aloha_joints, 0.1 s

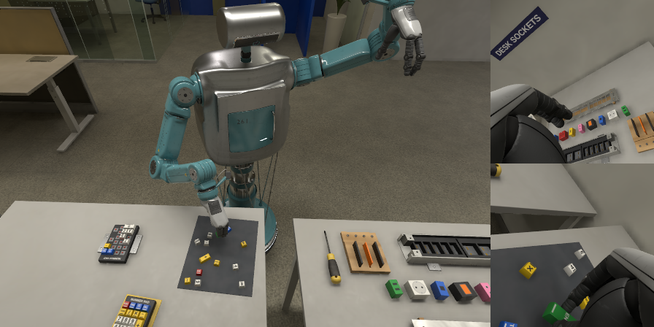R joints 18 28 -15 124 19 -92 25, 456 -237 58, 0 -1 -100, 100 4 0, 3, tips 15 33 124, 16 59 125, 7 44 65. L joints 134 55 -66 94 93 -115 40, 397 320 530, 0 0 -100, -100 0 0, 96, tips 15 12 123, 21 -106 124, 4 -106 125. Torso joints 353. Base. Camera 939 -332 819, -69 26 -68, 35 94 0
[2.342, 0.969, -1.157, 1.647, 1.630, -2.010, 0.699, 1.00, 0.015, 0.012, 0.123, 0.021, -0.106, 0.124, 0.004, -0.106, 0.125, 0.317, 0.483, -0.263, 2.165, 0.330, -1.599, 0.430, 0.03, 0.015, 0.033, 0.124, 0.016, 0.059, 0.125, 0.007, 0.044, 0.065, 0.353, 0.000, 0.000, 0.000]

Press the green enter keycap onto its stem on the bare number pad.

[2.342, 0.969, -1.157, 1.648, 1.630, -2.010, 0.699, 1.00, 0.015, 0.012, 0.123, 0.021, -0.106, 0.124, 0.004, -0.106, 0.125, 0.253, 0.656, -0.088, 2.109, 0.644, -1.458, 0.193, 0.00, 0.016, 0.043, 0.121, 0.018, 0.049, 0.122, 0.007, 0.045, 0.063, 0.353, 0.000, 0.000, 0.000]
